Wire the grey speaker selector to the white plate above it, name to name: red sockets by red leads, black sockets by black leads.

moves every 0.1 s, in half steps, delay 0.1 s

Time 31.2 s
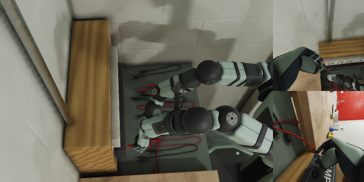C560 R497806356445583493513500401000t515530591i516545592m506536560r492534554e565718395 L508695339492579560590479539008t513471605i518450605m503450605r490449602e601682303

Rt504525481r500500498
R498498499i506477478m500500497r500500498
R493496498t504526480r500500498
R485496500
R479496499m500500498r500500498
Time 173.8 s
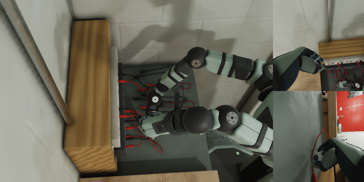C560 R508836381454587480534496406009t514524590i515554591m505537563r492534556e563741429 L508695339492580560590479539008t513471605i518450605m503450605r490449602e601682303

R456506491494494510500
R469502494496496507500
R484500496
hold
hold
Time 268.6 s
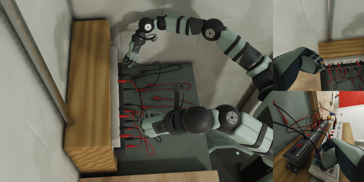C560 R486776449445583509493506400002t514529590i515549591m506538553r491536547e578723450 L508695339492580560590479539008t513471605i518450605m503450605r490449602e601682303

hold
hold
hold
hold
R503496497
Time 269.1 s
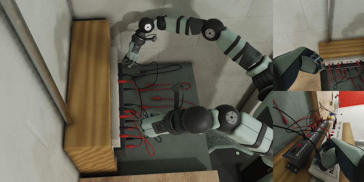C560 R486776449445583509493506400002t514529590i515549591m506538553r491536547e578723450 L508695339492580560590479539008t513471605i518450605m503450605r490449602e601682303

R501494496
R498494494
R496496493
R495496495
R493496498
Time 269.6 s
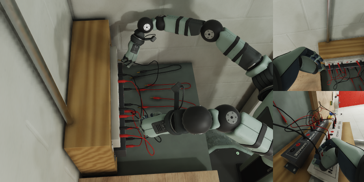C560 R485775449445583509493506400002t514529590i515549591m506538553r491536547e577724449 L508695339492580560590479539008t513471605i518450605m503450605r490449602e601682303

R497498497
hold
hold
hold
hold
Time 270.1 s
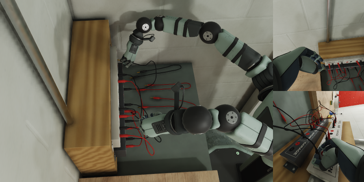C560 R483775449445583509493506400002t514529590i515549591m506538553r491536547e576726449 L508695339492580560590479539008t513471605i518450605m503450605r490449602e601682303

R505498497
hold
hold
R501492502
R498490507
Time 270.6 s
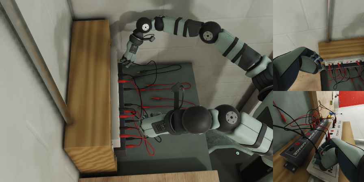C560 R483775449445583509493506400002t514529590i515549591m506538553r491536547e576726449 L508695339492580560590479539008t513471605i518450605m503450605r490449602e601682303

R493492506t501506497i501494497
R492496500t501507497i502492497
R491498496t501509496i502491495
R492498494t500510496i502489494
R498498494i501488493
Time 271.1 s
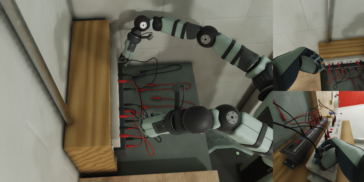C560 R481774450445583509493506400001t515530589i516549592m506538553r491536547e573731448 L508695339492580560590479539008t513471605i518450605m503450605r490449602e601682303

Rt500508497i500490495
Rt500503499i499497498
Rt500499500i499501500
Ri501501500
Rt500499500i500501500
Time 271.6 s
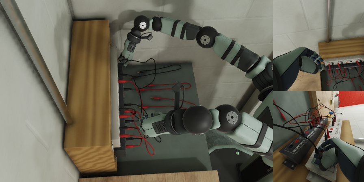C560 R481774450445583509493506400003t516528590i516550592m506538553r491536547e573731448 L508695339492580560590479539008t513471605i518450605m503450605r490449602e601682303

Ri500501500
Rt500497500i500503500
Rt500496500i500504499
Rt500496500i500503500
Rt499498500i499503500m500499504r500499503
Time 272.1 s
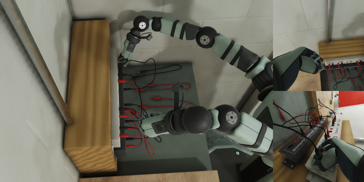C560 R480774450445583509493506400008t515525589i516554591m506538553r491536547e573731447 L508695339492580560590479539008t513471605i518450605m503450605r490449602e601682303

Rt499499501m500498506r500499504
R508498498m500498506r500499504
R510498497i499500500m500500505r500499505
R514496496m500501504r500499504
R520496497t500501500i499498500r500499504
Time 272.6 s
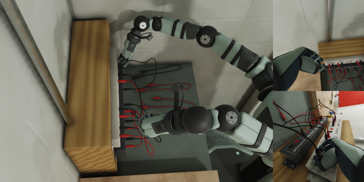C560 R481774450445583509493506400010t515524590i515556592m506536560r492534552e573731448 L508695339492580560590479539008t513471605i518450605m503450605r490449602e601682303

R529496499t500503499i500497499r500500502
R532494498t500501500i500499500
R522496498t500503499i500497499
R510498497t500500501i500500501
hold
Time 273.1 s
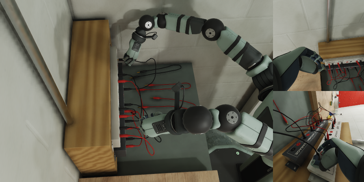C560 R486773450445583509493506400006t515526590i515553591m506537562r492534555e578723450 L508695339492580560590479539008t513471605i518450605m503450605r490449602e601682303

Ri500501500
Rt500501500i500498500
R505496495t500504500i501495500
R504496493
R504498493t500504500i501495500
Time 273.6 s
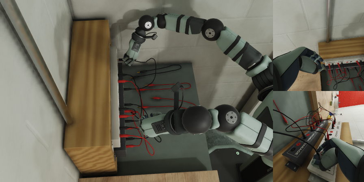C560 R486773450445583509493506400003t515528591i515550592m506537562r492534555e578723450 L508695339492580560590479539008t513471605i518450605m503450605r490449602e601682303

Ri500495500
Rt500502500i500495500
Rt500503499i500495499
Rt501507495i502492494m500500499r500500499
Rt502518489i504483487m500500497r500500497
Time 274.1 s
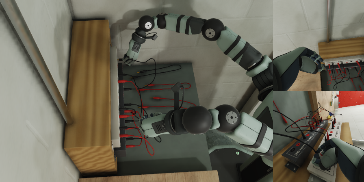C560 R486773450445583509493506400000t515530591i515545593m506537562r492534555e578722450 L508695339492580560590479539008t513471605i518450605m503450605r490449602e601682303

Rt504524482i506478480
Rt503521486i504480484m500500497
R503496495t503517489i504483487m500500497r500500498
R501496496t503513492i503487491r500500498
R499496496t503514492i503486491m500500497r500500498
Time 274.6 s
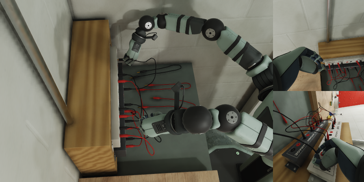C560 R486773450445583509493506400000t514531591i516545592m506537557r492534552e578722450 L508695339492580560590479539008t513471605i518450605m503450605r490449602e601682303

R495494497t503516490i504484489r500500498
R487494497t503519488i504483486m500500498r500501498
R482496494t504521486i505481484m500500498r500501498
R477498492t504522485i505480483r500501498
R477496490t504523484i505479482m500501498
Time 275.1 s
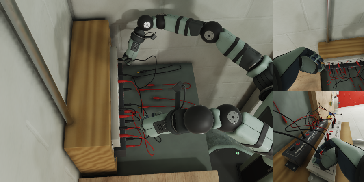C560 R485773450446584509493506400000t515532589i516543590m506537554r492535548e576726449 L509695340492580560590480539008t513471605i518450605m503450605r490449602e601682303

R478494489t503523486i505480484r500501499
hold
hold
hold
R480494489
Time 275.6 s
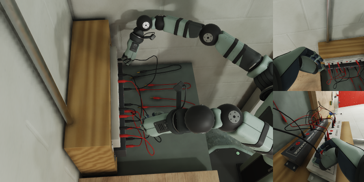C560 R484774450446584509493506400000t515532588i516543590m506538552r492536547e574729448 L509695340492580560590480539008t513471605i518450605m503450605r490449602e600683304

R482496488
R480496489
R478496487
R478494487499502502500
hold
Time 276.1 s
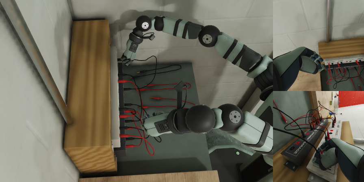C560 R483774450446584509493506400000t516532588i516543589m506538552r492536547e573731448 L510694340492580560590480539008t513471605i518450605m503450605r490449602e600683303

R478494489501500502500
hold
hold
hold
R478498489
R479500491
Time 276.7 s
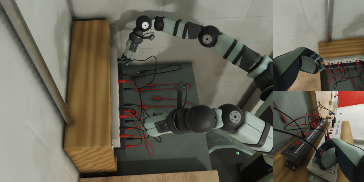C560 R483774450446584508493505400000t516532588i516543589m506538552r492536547e573731448 L510694340492580560590480539008t513471605i518450605m503450605r490449602e600683303

hold
hold
hold
R488498493t503522487i505481486
R498498494t502516492i503487491m500499502r500499502
R501498496t500503499i500501499m500498506r500498505
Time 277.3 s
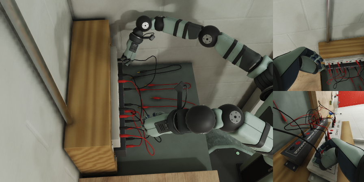C560 R484774450445583508493505400000t515532588i516543589m506538552r492536547e574731448 L510695339492580560590480539008t513471605i518450605m503450605r490449602e600683303

R501496496t499493502i498511502m499499507r500498507
R501492496t499491503i498513502
R507488494t499491502i498512502r500500504
R521480494t499496501i499505501m500500502
R535474493t500502500i500498500m500500503
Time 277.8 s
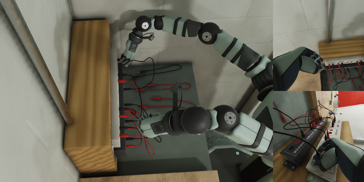C560 R483774449445583508493505400010t515524591i514555591m505537559r492534554e575726449 L507695339492580560590479539008t513471605i518450605m503450605r490449602e601682303

R559480489498506494500t500505500i500495500
R578490483496512486500i501495500
R590494482493516481500t500503500i500495500
R596502481492518477500i500495500
R596514479492518477500t500501500i500495500
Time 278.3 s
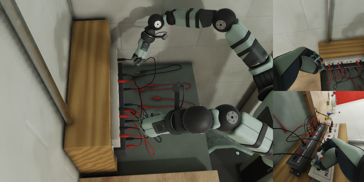C560 R500770447453588510485503401005t514527591i515552592m505536562r492534556e587706448 L508695339492580560590479539008t513471605i518450605m503450605r490449602e601682303

R591528476490514480500t500502500
R579548471494504487500t500503500
R564566468499494496500t500499499i500499499
R551578466500488500500t501504497i501495497m500500499r500500499e488512501
R543584466500486500500t500501500i500500499m500500501r500499500
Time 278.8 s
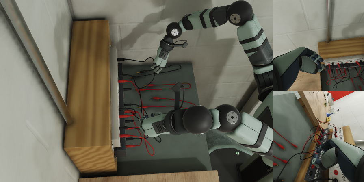C560 R523780441466594508477500403000t514529591i515547592m505536562r492534556e595695445 L508695339492580560590479539008t513471605i518450605m503450605r490449602e601682303

R535588468500488500500t500502500i500498500m500500501r500500499
R527590468499488504500t501506498i501495498m500500499r500500498
R518592466500486506500t501511494i502490494m500500497
R510592468500486508500t500499501i500503501m500501500r500500501
R504592470499486511500m500500502
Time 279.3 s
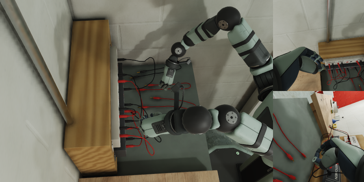C560 R531806432463593504490500401000t515534589i516543589m505536561r492534554e586705446 L508695339492580560590479539008t513471605i518450605m503450605r490449602e601682304

R502592468499486511500t500496502i499505502m500500502
R492590471498486509500t500494501i499506501
R476584473496488509500t499492500i498508500
R453562477497492513500i499507500
R434540485498494515500t500496500
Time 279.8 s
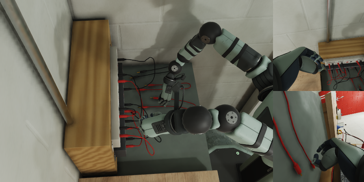C560 R528831424455589496503497400004t515528590i515551592m505536562r492534555e574727447 L508695339492580560590479539008t513471605i518450605m503450605r490449602e601682303

R433520489497496513500
R443508495497498511500
R457502495498500509500
R470502498498500507500
R485498498
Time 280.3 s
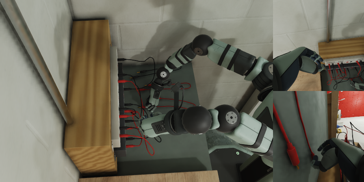C560 R511838421445583493507496400009t515524590i515555592m505536562r492534555e570742446 L508695339492580560590479539008t513471605i518450605m503450605r490449602e601682303

R498498499
hold
hold
hold
hold
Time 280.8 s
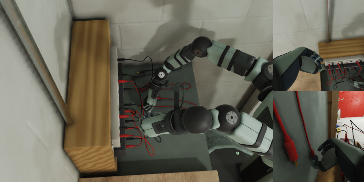C560 R509838421444582492507495400009t515524590i515555592m505536562r492534555e570745446 L508695339492580560590479539008t513471605i518450605m503450605r490449602e601682303

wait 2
R501506498500498500500
R499516498502496499500
R499518498502496499500
R501514498t500502500i500498500
R504510499t500505500i500495500
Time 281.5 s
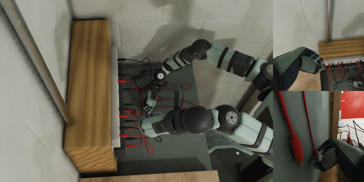C560 R508841421445583491509495401009t515524590i515555592m505536562r492534555e570748445 L508695339492580560590479539008t513471605i518450605m503450605r490449602e601682303

R504504499
Ri501495500
R502504499i501495500
Ri501495500
Rt500498500i500498499
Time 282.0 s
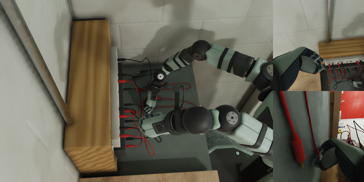C560 R508842421444582491510495401002t514528590i515550592m505536562r492534555e570750445 L508695339492580560590479539008t513471605i518450605m503450605r490449602e601682303

Rt501502498i501496497m500500498r500500498
Rt501506496i501493495m500500497
Rt501507497i501492496r500500497
Rt501508497i501492497m500500497
Rt502508497r500500498
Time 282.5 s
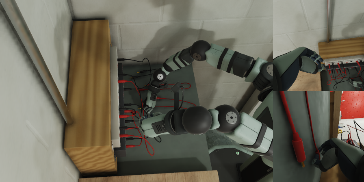C560 R508842421444582491510495401002t514528589i515549590m505536560r492534553e570750445 L508695339492580560590479539008t513471605i518450605m503450605r490449602e601682304

R506500500t502510496i502490496m500500497r500500498
R510484499t502512495i502488494r500500498
R520468497499502498500t502512494m500500497r500500498
R545462490500508494500t502511495i501489494r500500498
R571464487503516487500t502506497i498493496m500500498r500501498e512418507
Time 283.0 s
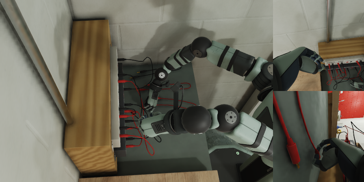C560 R511838421445583491508495400000t514529589i519548591m505537555r492534550e570745445 L508695340492580560590479539008t513471605i518450605m503450605r490449602e601682304

R587466485506522482500t502506498i499493497m500501498r500501498
R589466483505526480500t502508497i502492496
R575456478502528483500t502509496i502491495r500501499
R555444475500528485500t501511495i501490494
R534434472501530487500t502512494i501488493r500501499
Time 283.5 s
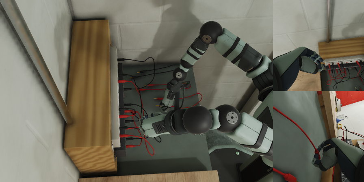C560 R533827416458591505484498401001t515529590i517548592m505537553r492535547e575722445 L508695339492580560590479539008t513471605i518450605m503450605r490449602e601682303

R517430471500532492500t502513493i501487492
R509430471498534494500
R499430471500532494500t502509496i502491495
R480432478503526495500t501506498i500494497
R462442489510518499500t501507497i500493496
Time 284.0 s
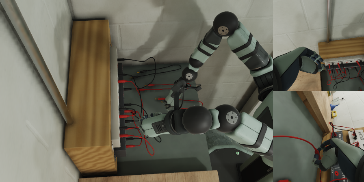C560 R535809410468593517455501411001t515529590i516548592m505537553r492536547e583701437 L508695339492580560590479539008t513471605i518450605m503450605r490449602e601682303

R444460500519504503500t501506498i501494497
R433478512527492507500t501506497
R428488517530488511500
R431494520528486511500t501508496i501493496
R441498518521480509500t501506497i500494496
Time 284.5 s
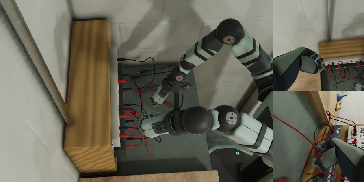C560 R517800413462586535455517412002t515528590i516548592m505537553r492536547e582694422 L508695339492580560590479539008t513471605i518450605m503450605r490449602e601682303

R449500518514476507500
R455500518505472505500i501494497
R460500519501466502500
R463504518500464500500t500507497i501494497
R463508518500466500500
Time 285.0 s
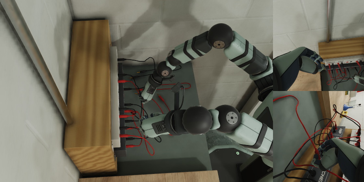C560 R503801418450581530479523405002t515528590i516548592m505537553r492536547e576701424 L508695339492580560590479539008t513471605i518450605m503450605r490449602e601682303

R463514516498470501500t501508496i501492495
R466520513499476502500t501510496i502491495
R477524508501482502500t501511495i502489494
R488520501500488500500t501510496i502490495
R498510499500494500500t501506497i500493496
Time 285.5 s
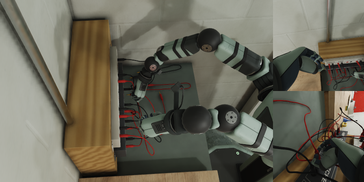C560 R494807421444581517503523403001t514529590i518548592m505537553r492536547e570715430 L508695340492580560590479539008t513471605i518450605m503450605r490449602e601682303

hold
hold
Rt501507497
R502498499
hold
hold
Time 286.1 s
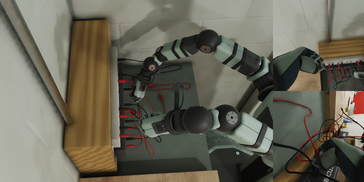C560 R493807421444581516504522403002t515528590i516548592m505537553r492536547e569717431 L508695339492580560590479539008t513471605i518450605m503450605r490449602e601682303

R499498496
R496496493
R494496491
R492498494
R491498498
